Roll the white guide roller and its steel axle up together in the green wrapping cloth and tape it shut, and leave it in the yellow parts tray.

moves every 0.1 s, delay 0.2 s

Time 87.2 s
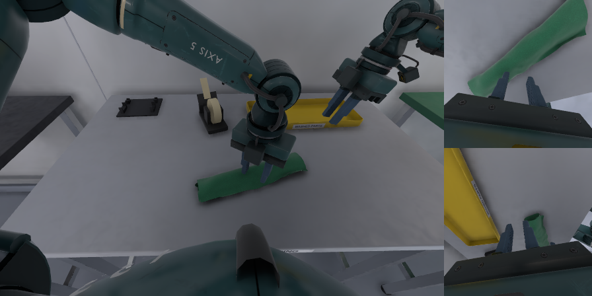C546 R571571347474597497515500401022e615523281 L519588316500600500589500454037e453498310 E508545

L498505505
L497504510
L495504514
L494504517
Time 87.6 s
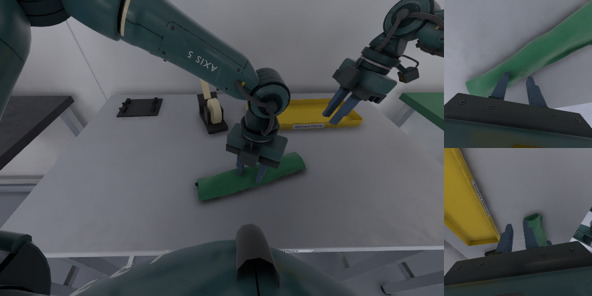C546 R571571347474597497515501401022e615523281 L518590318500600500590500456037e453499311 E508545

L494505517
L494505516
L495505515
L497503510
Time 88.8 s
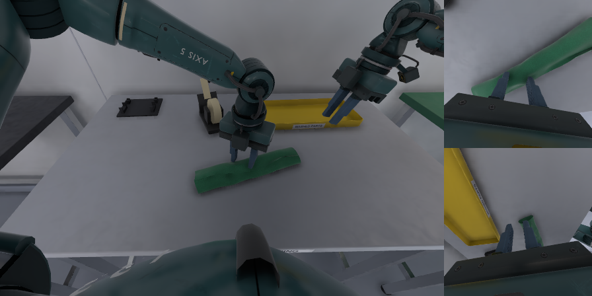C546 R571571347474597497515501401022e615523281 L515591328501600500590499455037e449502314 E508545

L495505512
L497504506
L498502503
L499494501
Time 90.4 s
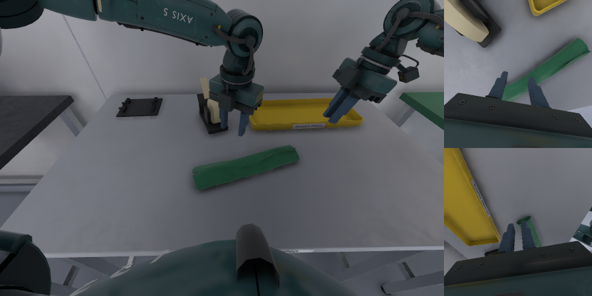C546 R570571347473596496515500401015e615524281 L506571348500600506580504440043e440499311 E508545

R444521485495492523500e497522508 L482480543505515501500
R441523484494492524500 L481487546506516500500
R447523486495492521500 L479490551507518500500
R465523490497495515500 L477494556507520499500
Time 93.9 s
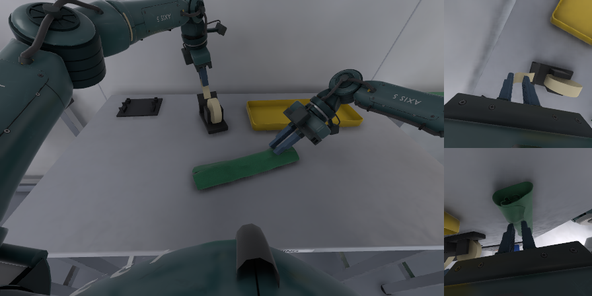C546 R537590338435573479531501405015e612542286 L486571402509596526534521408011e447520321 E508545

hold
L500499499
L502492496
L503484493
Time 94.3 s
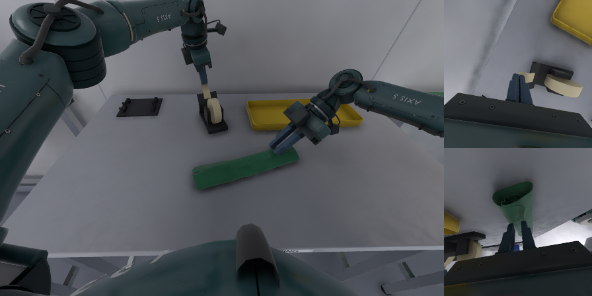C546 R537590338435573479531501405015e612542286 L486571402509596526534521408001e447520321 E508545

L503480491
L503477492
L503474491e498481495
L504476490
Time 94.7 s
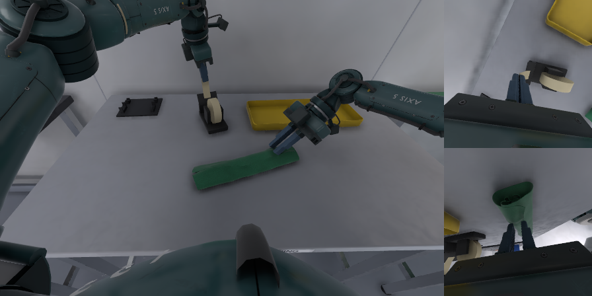C546 R537590338435573479531500405015e612542286 L487565398509596525534521408001e445515319 E508545

L506479487498504500500
L508483482496511500500
L512489474492525501500
L516496466488538502500
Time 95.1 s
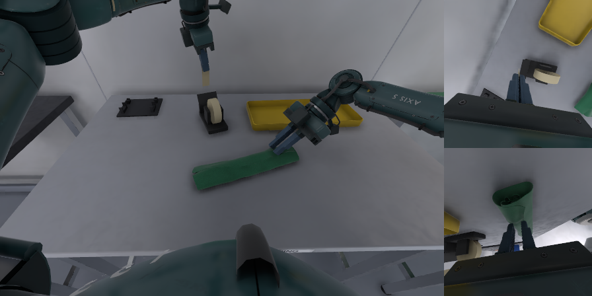C546 R537590338435573479531501405015e612542286 L489555393510597524530520407001e444509317 E508545

L517501462487544503500
L517502461487546503500
L516502462487546505500
L515502463488546507500
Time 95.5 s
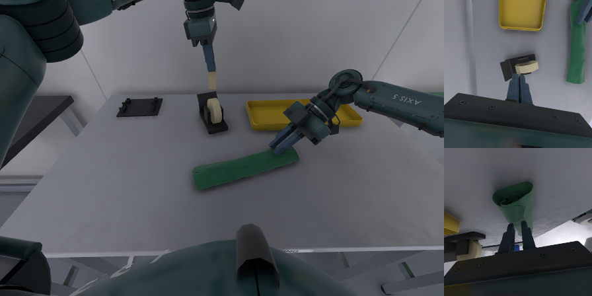C546 R537590338435573479531501405015e612542286 L495553379513599501475504403001e447511318 E508545

L513503464489546509500
L511504466491544510500
L510504472494537509500
L509503476496533509500e514493494
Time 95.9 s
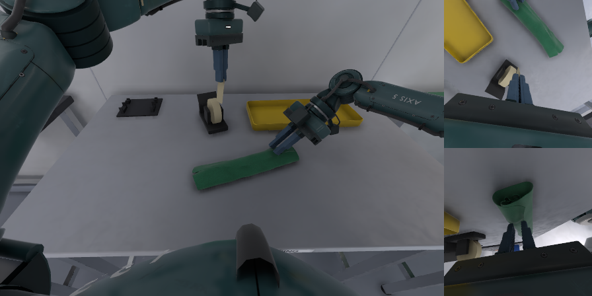C546 R537590338435573479531500405015e612542286 L502554363495598481421484441001e457512317 E508545

L509505477497534510500e515486490
L510509474498539511500e514480487
L511514473500542512500e512482488
L513518472502544513500e511486490
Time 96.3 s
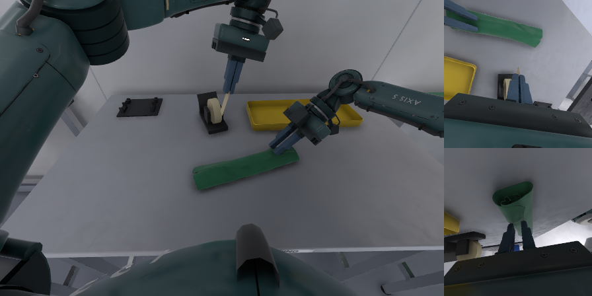C546 R537590338435573479531500405015e612542286 L506556352471594484406469490001e463507313 E508545

L515523473504546513500e510489491
L516526474506546511500e510490491
L517529474508545511500
L518529476508542510500
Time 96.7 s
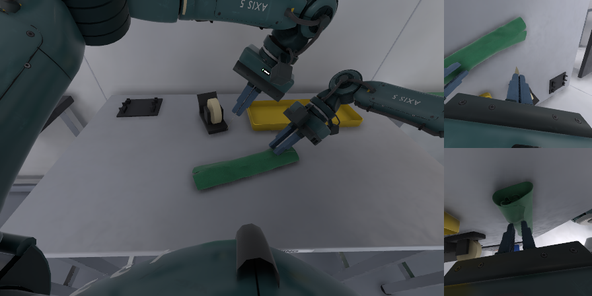C546 R537590338435573479531501405015e612543286 L511565340452587515426451547001e468501309 E508545

L516525479506536508500e511502497
L512518485504526506500
L506510492502514503500
hold
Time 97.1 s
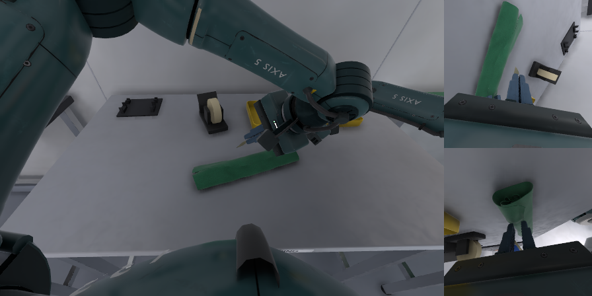C546 R537590338435573479531501405015e612542287 L518575330461577550469437572001e473501307 E508545

hold
hold
L502505496
L503511490
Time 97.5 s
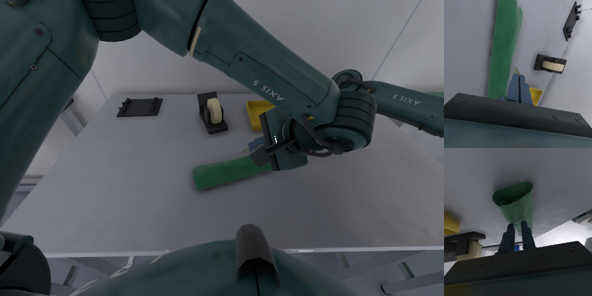C546 R537590338435573479531500405015e612542286 L519577329464576554476436573001e473501307 E508545

L504514488
L504514489
L504516489
L503517491
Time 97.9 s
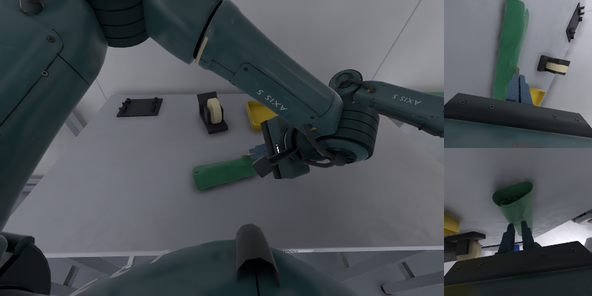C546 R537590338435573479531500405015e612542286 L521581325463576554476436573001e477503307 E508545

L502518494501500500500
L501519498
L500519502e502516507
L499517505e497520511
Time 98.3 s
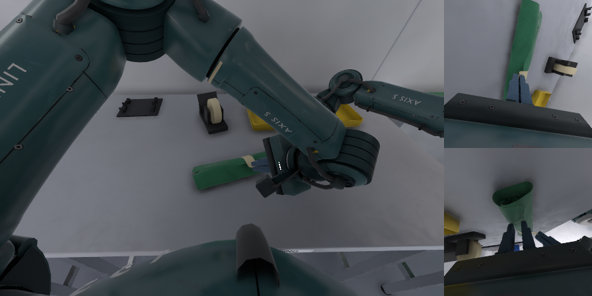C546 R537590338435573479531501405015e612542286 L522589321463575555476436572001e481507307 E508545

L498514506e496515509
L498509506
L498505504
L499502502
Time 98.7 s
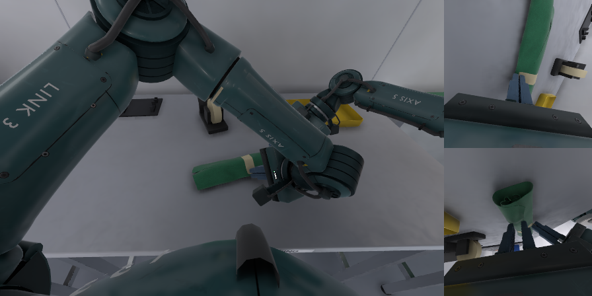C546 R537590338435573479531500405015e612542286 L521595323463575555476436573001e480514310 E508545

hold
hold
L500500500499500500519
L501498499
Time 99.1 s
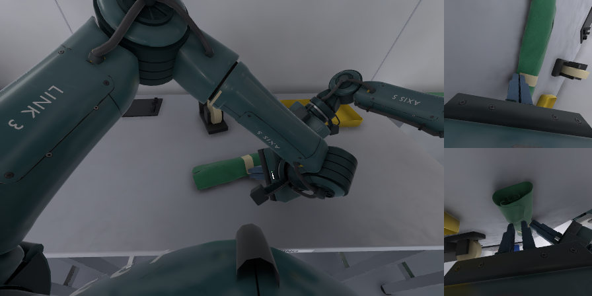C546 R537590338435573479531501405015e612543287 L521596324463575555476436572001e480514310 E508545

L501497499500500500500
L501497498
L502499493
L504499488
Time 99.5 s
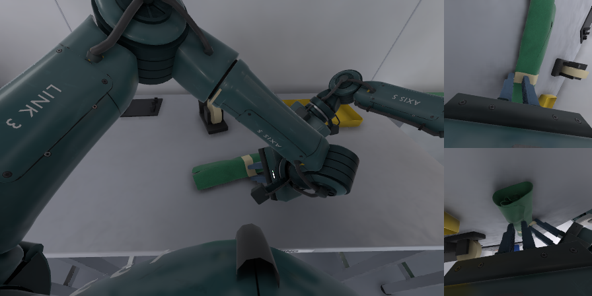C546 R537590338435573479531501405015e612543286 L521595323463576554475436573020e480513310 E508545

L506494484
L506487482
L505481484
L504479487
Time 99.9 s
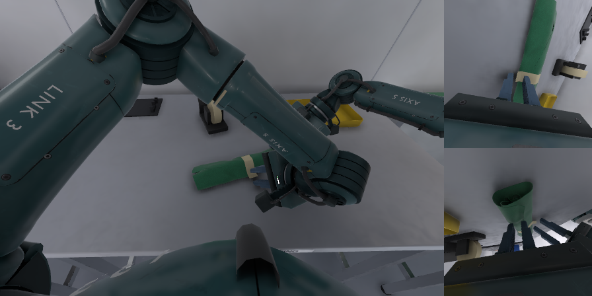C546 R537590338435573479531500405015e612542286 L523593318463576554476436573020e482512308 E508545

L503486493
hold
L500500500
hold
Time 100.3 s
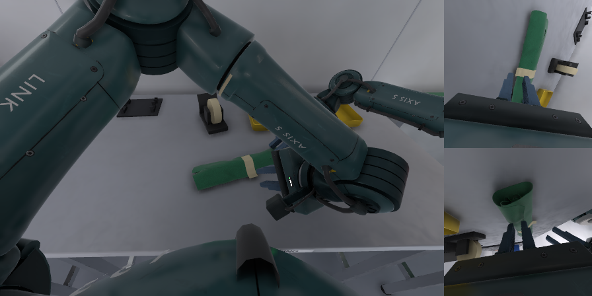C546 R537590338435573479531501405015e612543287 L525586313464576554475436573020e483509307 E508545

hold
hold
R498494499501500496500 L487497498498492495500
R495486497502500492500 L472493495497483490500
R485487495505500484500 L460490493495475485500
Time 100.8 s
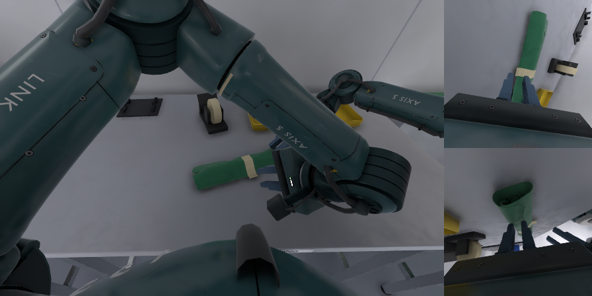C546 R537590338436574479531500405015e612542287 L522586313463577552471437572020e480508307 E508545

R478495492508500475500 L454489491494470483500
R473500491509500471500 L450488490494467482500
R474501491509500471500 L450487490494467482500
R476501491509500472500e454462519 L452487490494467481500e420495498
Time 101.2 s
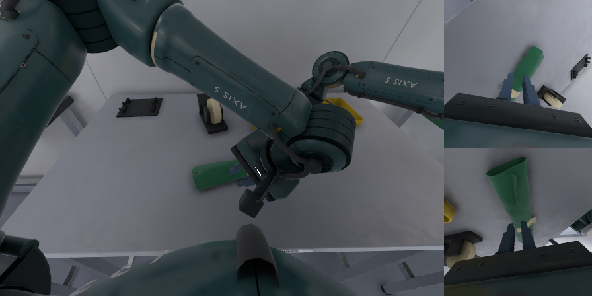C546 R528586335463592487531500405015e604529292 L504581309466589530430454555020e456505314 E508545

R477502491509500473500 L452487490494467481500e414499489
R484507494507500482500 L452486491493467482500e413506480
R493514497503500491500 L455487492493468482500e414513471
R499514500 L462489493495473485500
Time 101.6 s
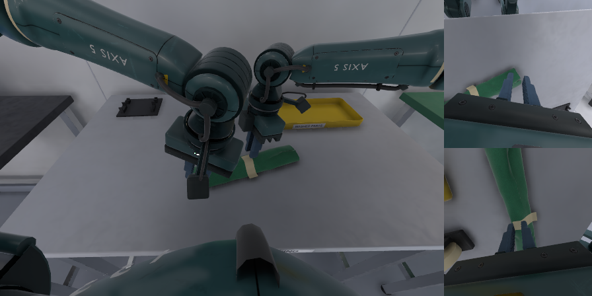C546 R519587332498600500532500405015e586516299 L483575305483598509403482517020e420504310 E508545

R499510500 L470491495496479488500
R500505500 L483494497497488494500
hold
hold
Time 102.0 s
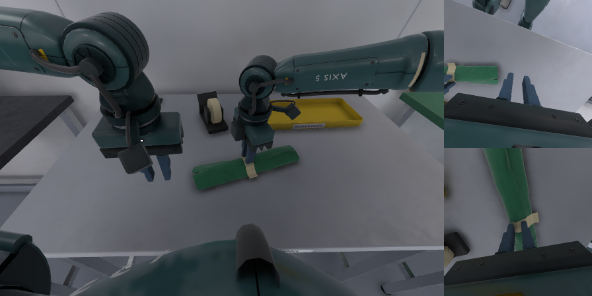C546 R519591332500600500532500405015e584517300 L471571302500600500401500486020e396511298 E508545

R500503499 L500501501500500500500
hold
hold
R500500500496500499524
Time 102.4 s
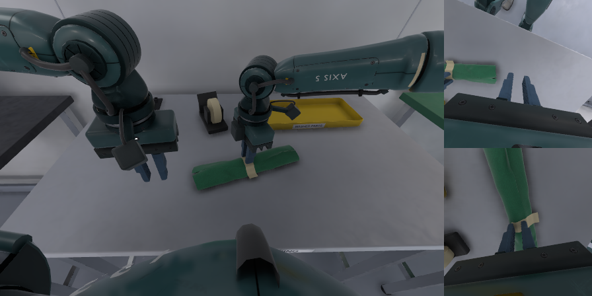C546 R518591332500600500532500405015e584517300 L470571302500600500401500485020e395511298 E508545

R500497501492500497500
R499496502488500496500
R499497502487500496500
R499501501489500496500
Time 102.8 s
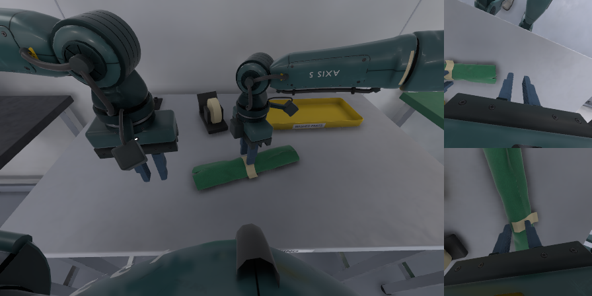C546 R518590332504599490531489406038e580519302 L470571302500600499401500485020e395511298 E508545

R500504501492500497500
R501508499495500499500
R501512497
R501514497
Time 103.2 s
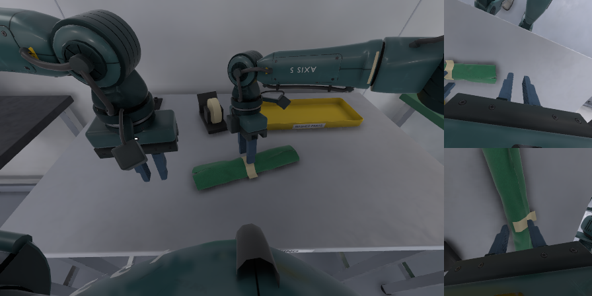C546 R518592332508597477531476408039e575522304 L470571302500600500401500485020e395511298 E508545

R501513497
R501509498
hold
hold
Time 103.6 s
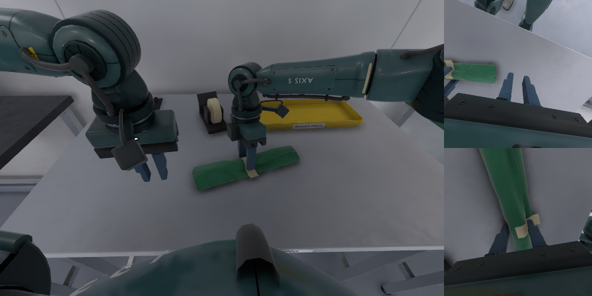C546 R519596331507597477531476408039e576525304 L470571302500600500401500485020e395511298 E508545

hold
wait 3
R500501500500500499461
hold
R500502500501500500500
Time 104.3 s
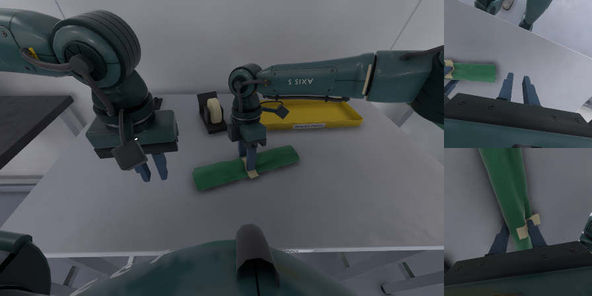C546 R519596331508597476530475408038e575525304 L470571302500600500401500485020e395511298 E508545

hold
hold
R501501501
R501497500
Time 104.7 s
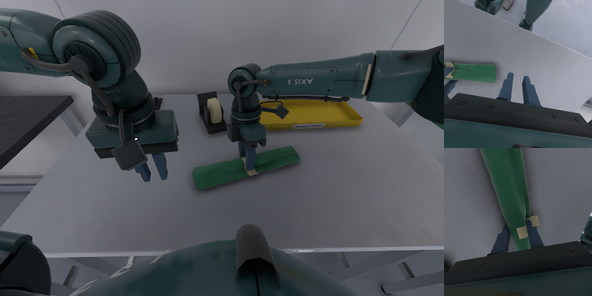C546 R519596331508597477530476408033e575525304 L470571302500600500401500485020e395511298 E508545

R501487499502501500500
R500476498503501500500
R501467498503501501500
R504464501504501501500
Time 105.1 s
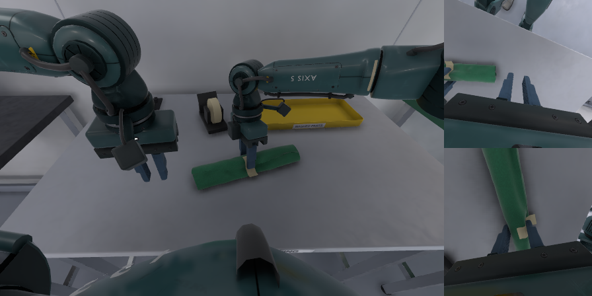C546 R519591331508598479530478407033e577521303 L470571302500600499401500485020e395511298 E508545

R514470511506502501500
R524480521507503501500
R531490530508504502500e520494491
R534496535509503502500e519497492
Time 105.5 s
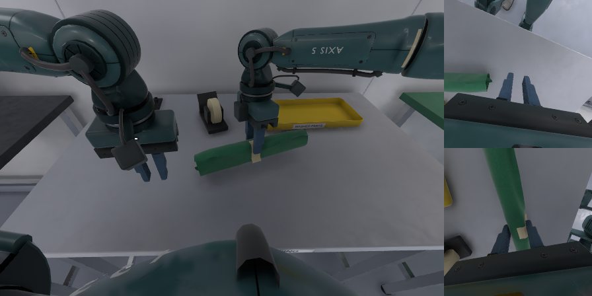C546 R525580335505599487527486405032e583515300 L470571302500600500401500485020e395511298 E508545

R535498536509503502500e517500493
R534499536509503502500
R533499536509503502500
R532500536509504501500
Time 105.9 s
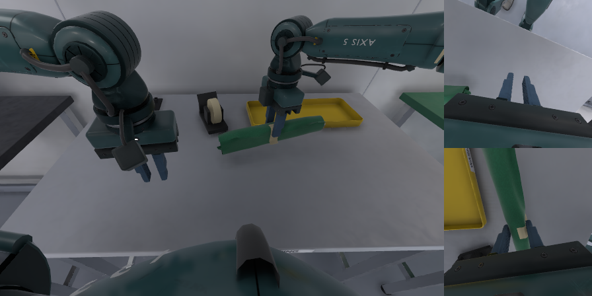C546 R539579350502600500523499403032e590515297 L470571302500600499401500485020e395511297 E508545

R532499538510504502500
R531499540511504502500
R530500540511504502500
R528500540511504502500
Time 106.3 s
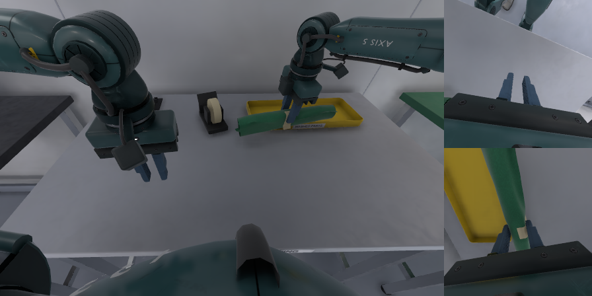C546 R553579366500599514517514402032e594519296 L470571302500600500401500485020e395511297 E508545

R527499541512504502500
R526500542512504502500
R525501540511504502500
R523504537511504502500
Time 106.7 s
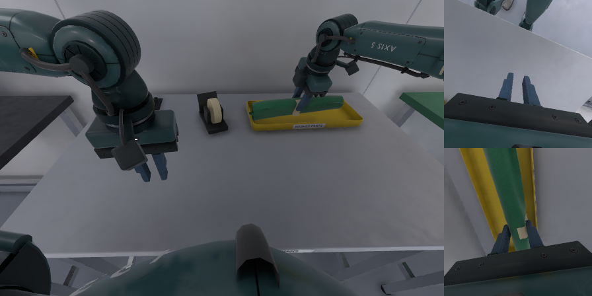C546 R566580384498595530511530405032e593524298 L470571302500600500401500485020e395511297 E508545

R516511526508503502500
R508515514504501501500
R502509505502500500500
hold
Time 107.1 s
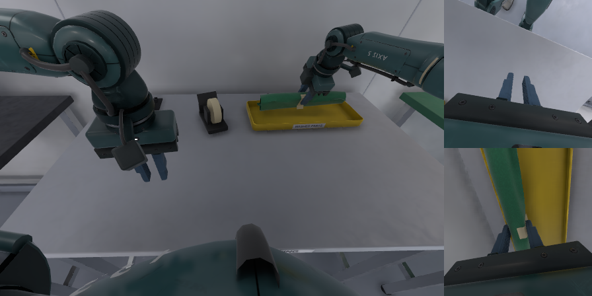C546 R573585395497592540506540408032e591530300 L470571302500600500401500485020e395511297 E508545

R499498499
hold
hold
hold
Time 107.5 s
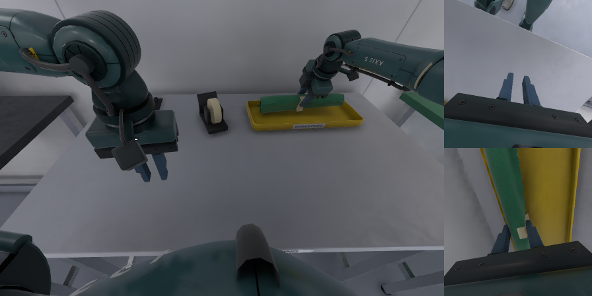C546 R573586395498591540506541409032e591530300 L470571302500600499401500485020e395511297 E508545

hold
hold
hold
hold
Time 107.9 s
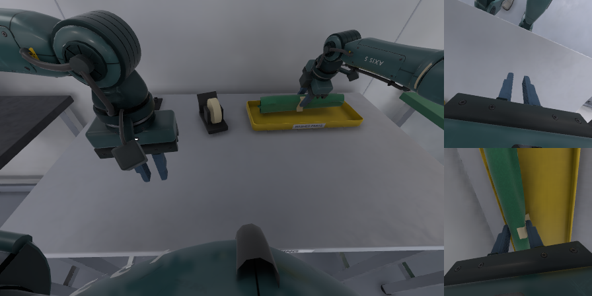C546 R573586395498591540506540409032e591530300 L470571302500600499401500485020e395511297 E508545

R500505498499500500500
R500512496496500500500
R500514493494500500500
R500512491493500500500
R501510490493500499500
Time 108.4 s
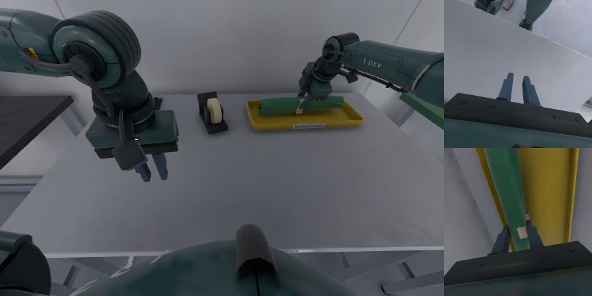C546 R573589394498593537506537407032e589532301 L470571302500600499401500485020e395511297 E508545

R501510489493500499500
R501509490494500499500
R500508491495500500500
R500504494
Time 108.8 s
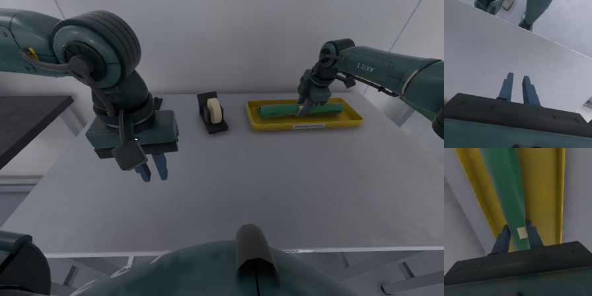C546 R573594390499596527507527404032e588534301 L470571302500600500401500485020e395511297 E508545

hold
hold
R500500500
R500500500500500500511
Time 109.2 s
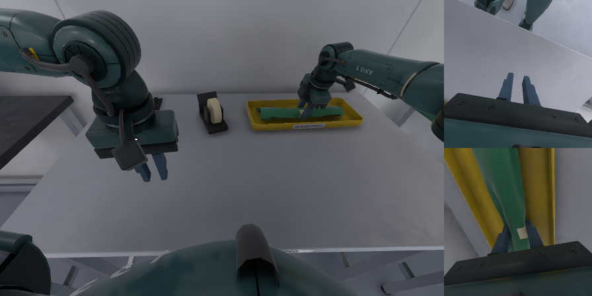C546 R574595388498597524507524403032e589534301 L470571302500600500401500485020e395511298 E508545

R500500500
hold
hold
hold
R500494499
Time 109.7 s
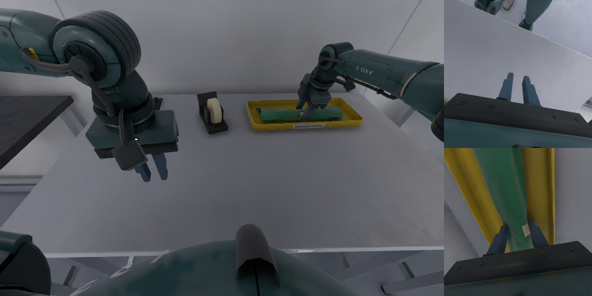C546 R573595388498597524507524403043e589534301 L470571302500600500401500485020e395511298 E508545

R500485497
R501475493
R502468489
R504461483e518473486
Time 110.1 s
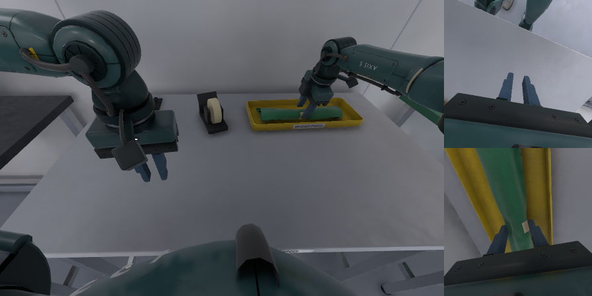C546 R574589387498597524507524403043e591531300 L470571302500600500401500485020e395511298 E508545

R506456475
R508453469
R509453468
R508457472
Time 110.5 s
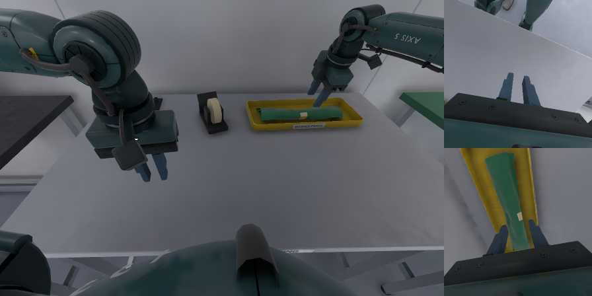C546 R576571377498597525506525403043e600519292 L470571302500600499401500485020e395511298 E508545

R506466477
R503480486499500499500
R501491494
hold
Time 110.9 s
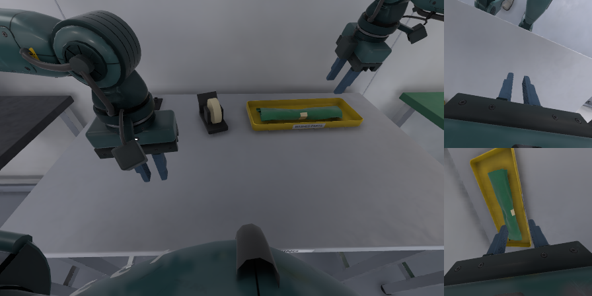C546 R579556368499597525506525403043e607512285 L470571302500600500401500485020e395511298 E508545

hold
hold
hold
hold
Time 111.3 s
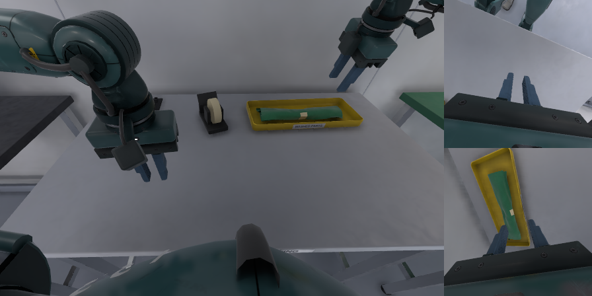C546 R578556367499597524507524403043e607512285 L470571302500600500401500485020e395511298 E508545

hold
hold
hold
hold
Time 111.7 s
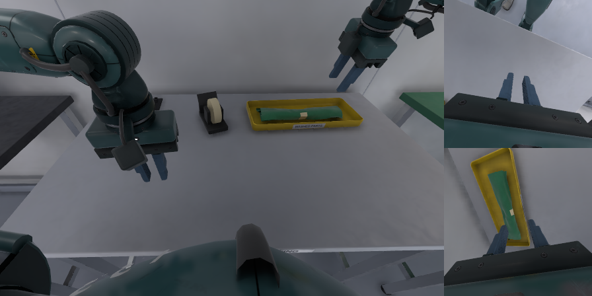C546 R578556367499597524507524403043e607512285 L470571302500600500401500485020e395511298 E508545

done
